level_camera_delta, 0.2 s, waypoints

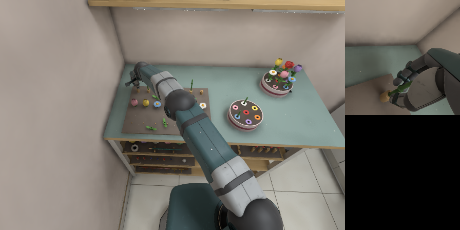R -211 725 715, -2 100 3, -48 -4 88, 13, tips 15 33 125, 24 61 126, 6 61 125. Camera 790, 0 82 57, 100 0 0

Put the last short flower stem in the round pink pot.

R500500500500500500491t500506500i500495500m500495500
